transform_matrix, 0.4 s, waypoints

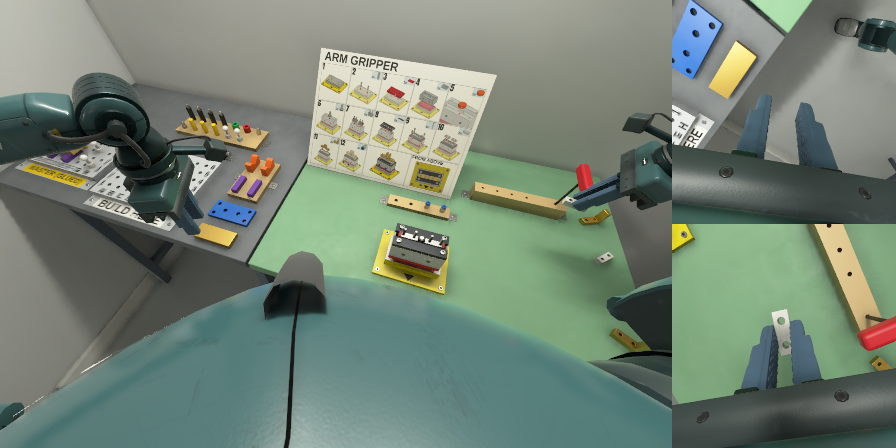R 386 -528 157, 23 29 -93, 78 -62 0, 13. L 399 211 182, 0 0 -100, -100 -1 0, 24. Base. Head -6 55. Camera 101 -8 559, 57 -6 -82, -11 -99 0
right matrix: 0.581 0.781 0.227 0.386 0.727 -0.624 0.287 -0.528 0.366 -0.002 -0.931 0.157; gripper: 0.013
left matrix: 0.006 -1.000 0.000 0.399 -1.000 -0.006 0.003 0.211 -0.003 0.000 -1.000 0.182; gripper: 0.024
base: 0.000 0.000 0.000
head: -0.108 0.958

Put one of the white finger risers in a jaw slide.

right matrix: 0.488 0.851 0.194 0.380 0.790 -0.525 0.317 -0.368 0.372 -0.002 -0.928 0.162; gripper: 0.000
head: -0.108 0.957
